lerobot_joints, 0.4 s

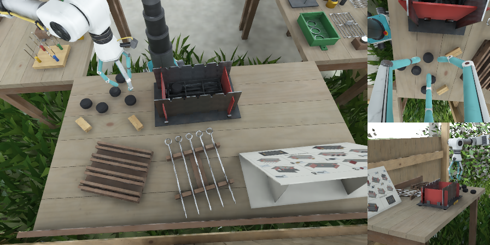R joints 80 58 -83 101 -97 89 -95, 494 -257 136, 0 -1 -100, 74 -67 1, 55, tips 0 -33 199, 29 17 200, -30 17 199. Torso joints 393. Base. Camera 1012 -189 697, -43 13 -89, 36 93 -4
{"j1.pos": 80.1, "j2.pos": 58.4, "j3.pos": -83.2, "j4.pos": 101.2, "j5.pos": -97.2, "j6.pos": 89.0, "j7.pos": -95.4, "grip.pos": 31, "thumb_x.pos": 0.0, "thumb_y.pos": -33.4, "thumb_z.pos": 199.2, "index_x.pos": 29.0, "index_y.pos": 17.1, "index_z.pos": 199.6, "middle_x.pos": -29.5, "middle_y.pos": 17.4, "middle_z.pos": 199.4, "t1.pos": 393.5, "forward.pos": 0.0, "left.pos": 0.0, "turn_left.pos": 0.0}

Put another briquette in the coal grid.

{"j1.pos": 76.4, "j2.pos": 60.2, "j3.pos": -84.1, "j4.pos": 100.3, "j5.pos": -98.8, "j6.pos": 84.5, "j7.pos": -100.6, "grip.pos": 31, "thumb_x.pos": 0.0, "thumb_y.pos": -32.8, "thumb_z.pos": 199.2, "index_x.pos": 28.5, "index_y.pos": 17.0, "index_z.pos": 199.8, "middle_x.pos": -29.3, "middle_y.pos": 16.9, "middle_z.pos": 199.4, "t1.pos": 393.5, "forward.pos": 0.1, "left.pos": 0.0, "turn_left.pos": 0.0}
